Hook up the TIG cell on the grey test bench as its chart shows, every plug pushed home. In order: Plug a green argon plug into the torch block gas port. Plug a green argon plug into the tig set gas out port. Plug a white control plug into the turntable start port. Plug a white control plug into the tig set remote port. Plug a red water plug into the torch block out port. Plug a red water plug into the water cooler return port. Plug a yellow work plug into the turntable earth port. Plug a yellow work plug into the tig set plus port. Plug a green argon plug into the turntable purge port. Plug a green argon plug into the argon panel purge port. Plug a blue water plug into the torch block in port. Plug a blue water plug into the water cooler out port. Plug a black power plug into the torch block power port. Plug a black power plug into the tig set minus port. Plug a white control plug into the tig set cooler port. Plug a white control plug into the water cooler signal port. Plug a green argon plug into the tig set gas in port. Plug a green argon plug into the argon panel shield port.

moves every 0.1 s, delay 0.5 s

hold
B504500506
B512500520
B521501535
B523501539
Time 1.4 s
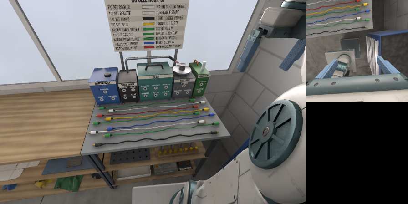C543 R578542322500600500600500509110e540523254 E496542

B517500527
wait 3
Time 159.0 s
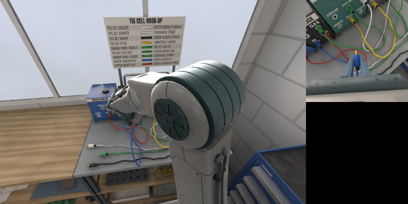C538 R479624364519586547593500462017e517529282 E489537

R441518523500485501500
R448524534500485501500
R457529543500487501500
R464532546500489500500
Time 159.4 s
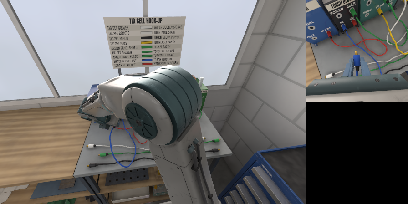C538 R450625361509586549599499483017e504534287 E489537

R473534546501492501500
R481534543501495501500
R489529535
R495522526
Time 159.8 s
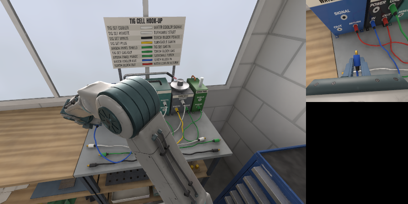C538 R425633371498587550600500505017e489546299 E489537

R499512515
hold
hold
hold
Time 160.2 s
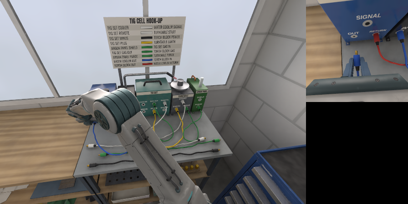C538 R414647389493587549599500515017e480561313 E489537

hold
hold
hold
R501499501
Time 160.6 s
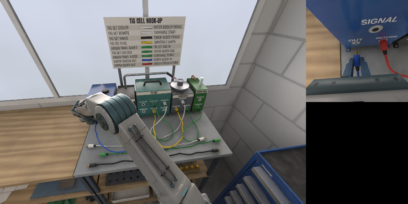C538 R413652394493587550599500515017e479564315 E489537

hold
hold
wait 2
R500500501
R500500504501500500500
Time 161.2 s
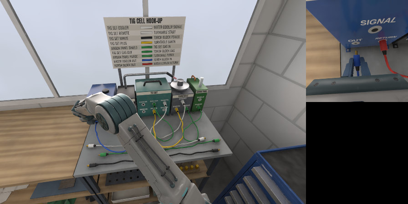C538 R413651394493586550599500515017e479564315 E489537

R500500506
R499500506501500500500
R499500506
R499500506
R500500506
R500501505
R500502505
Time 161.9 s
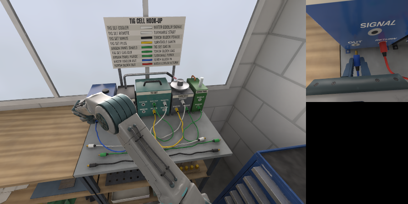C538 R413651396493586550599500515017e479565316 E489537

R499502505
R499502505
R499501505
R500500505
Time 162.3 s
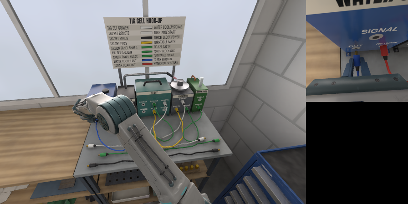C538 R413652399493586551599499515017e479567317 E489537

R500501507
R499500508
R499500508
R499500508501500501500
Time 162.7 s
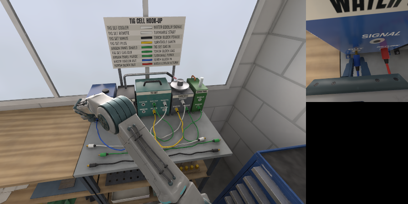C538 R412652401493586551599499515017e478569319 E489537

R499500509
R499500511
R499500512
R500500510
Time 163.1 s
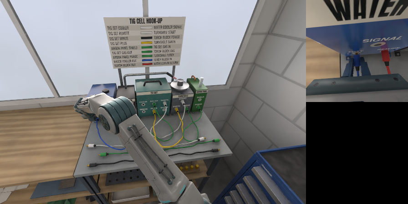C538 R412652402493586550599499515017e478571320 E489537

R499500511
R499500513
R500501502500500500500 B500500500
R500501502501500501500
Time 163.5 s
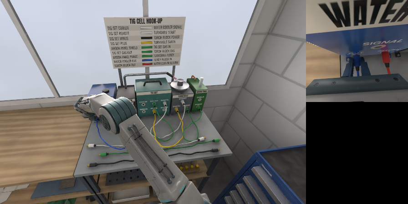C538 R412652404493586550599500514017e478572321 E489537

hold
R500501503501500500500
hold
hold
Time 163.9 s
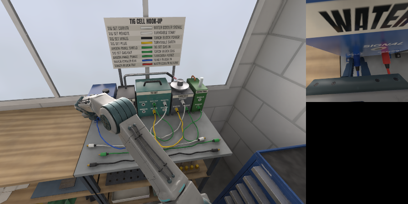C538 R412652404493587549599499515017e478572322 E489537

R500500501500500500500
hold
hold
hold
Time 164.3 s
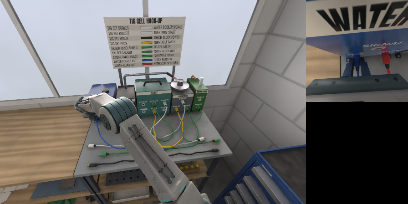C538 R412652404493586550599500515017e478571321 E489537

hold
R500500500
hold
hold
hold
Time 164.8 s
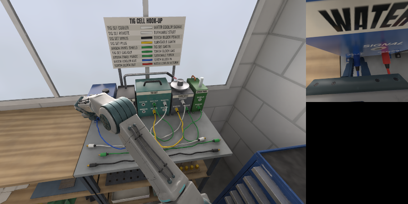C538 R412652403493586550599500515017e478571321 E489537

R500500500500500500512
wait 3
R501495497501500500497
R502485491
R504474481501497501500
R506468471501491501500
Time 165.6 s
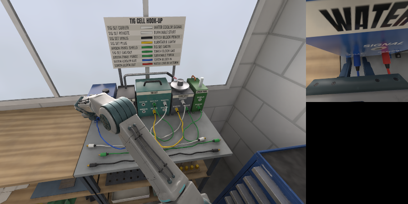C538 R412652403493586550599500515029e478571321 E489537

R507468464500485500500
R508473462499479499500
R509480462499476499500
R510486461499474500500
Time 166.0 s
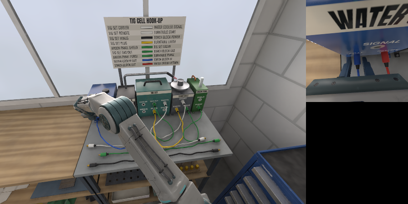C538 R413647400492586551599500516029e480565317 E489537

R510489459499473500500
R511492458499474500500
R510494456499474500500
R510496456499473500500
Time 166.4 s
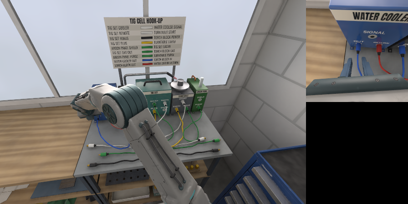C538 R416636386480586548592499539026e493549309 E489537

R511498456499473500500
R513501457499474500500
R512503456499474500500
R512506457499473500500
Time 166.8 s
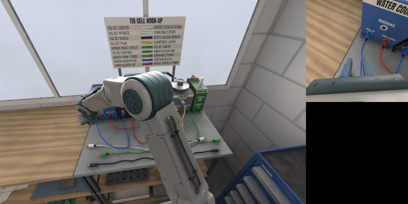C538 R420632366462586535567499574026e508540306 E489537

R512511458499473500500
R511518461499474500500
R509527466499475500500
R507537474499479500500
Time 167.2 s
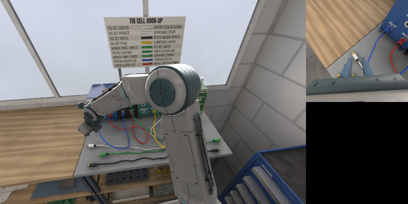C538 R426632347453586518534499594026e522536306 E489537

R505541482499485500500
R503538490499492500500
R502528496
R501514499
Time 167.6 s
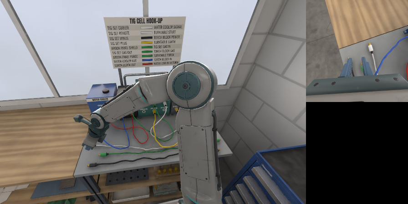C538 R431640331450587499497499600026e530539314 E489537

hold
hold
hold
R495505502500502500500
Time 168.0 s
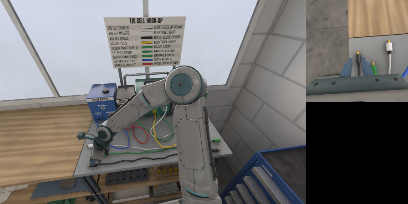C538 R432655326451586491482500598026e527547324 E489537

R491511504500504499500
R493515503500504499500
R498514501
R501510500
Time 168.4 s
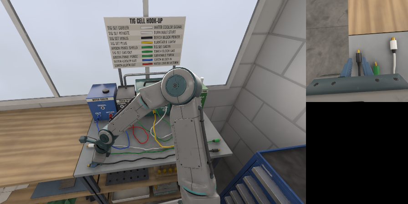C538 R432656326451586491482500598026e526547324 E489537

R500506500
R500503500
hold
hold
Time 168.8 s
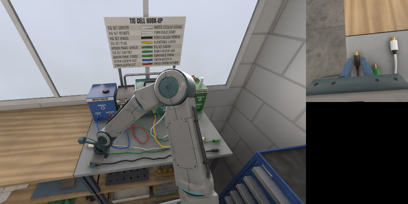C538 R430661327451587493487500599026e520548324 E489537

R500500500500500500474
hold
hold
hold
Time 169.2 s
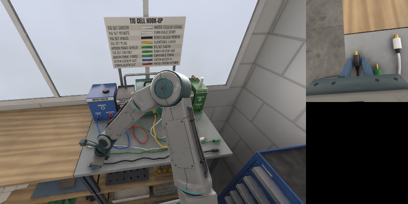C538 R430663327451587493487500599026e519549325 E489537

hold
hold
R504486502
R508472506500501500500
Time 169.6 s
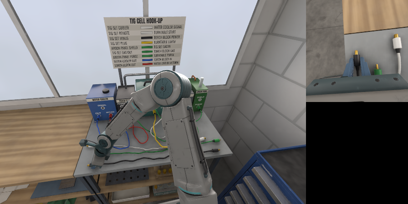C538 R430663327451587493487500599017e519549325 E489537

R512465514500506500500
R513465522500512500500
R513471527500518500500
R513479530500523500500
R512486533500526500500
R512489535500526499500
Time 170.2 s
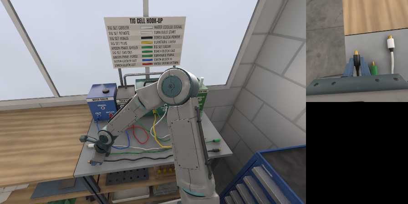C538 R433654330451587495491500600017e526545322 E489537

R512490535500526499500
R513490535501526500500
R513490535501526500500
R514490535501526499500
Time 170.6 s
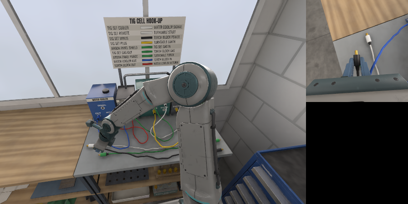C538 R439644344452587513527501596017e529537310 E489537

R513490535501526499500
R513491534500526500500e485501494
R514491535500526500500
R515492536500526499500
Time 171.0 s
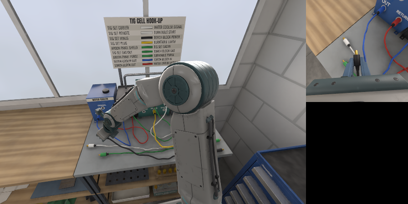C538 R443640357459587528557500582017e522534301 E489537

R513493534501526499500
R512494535501525499500
R511497539500521500500
R508501542500516500500
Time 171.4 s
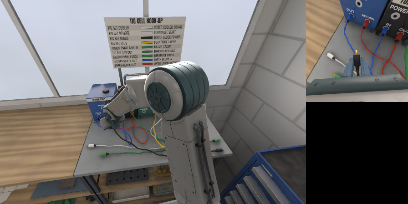C538 R449636372472587541584501555017e515534298 E489537

R504504538500509500500
R500505530
R500504517
R500502506501500500500
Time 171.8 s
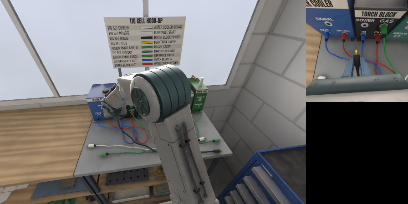C538 R454633388489587548597500523017e508538301 E489537

hold
hold
hold
R501499501
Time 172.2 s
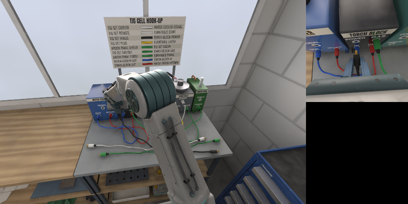C538 R455635400493587549599500515017e504543309 E489537

R500500503501500500500
R500501505502500500500
R499501505502500500500
R499500505
R500499506
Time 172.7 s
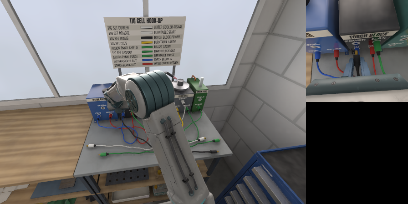C538 R454635401493587550599500515017e504543309 E489537

R500500506
R500502505
R499503505
R499502505
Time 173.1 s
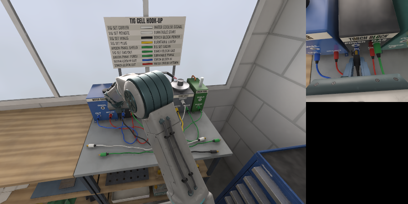C538 R454635402493585552599499515017e503544310 E489537

R499501505
R499501505
R499501505
R499499506
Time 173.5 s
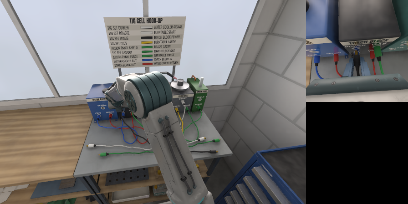C538 R454636405493585552599499515017e502545311 E489537

R499499508
R499499509501500501500
R499499508
R500499509
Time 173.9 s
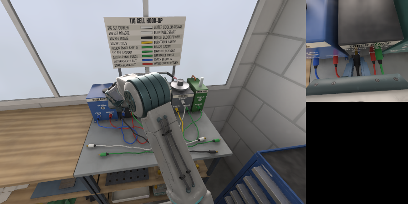C538 R453636407493586551599499515017e502546313 E489537

R499499511
R499499512
R499499512
R499499510
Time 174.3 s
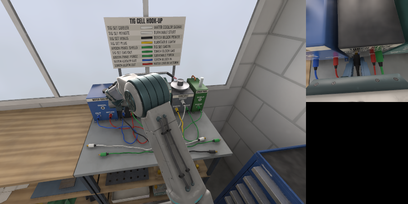C538 R453636409493586551599500514017e502547315 E489537

R499499512
hold
R500501502501500500500
R500500502502500500500
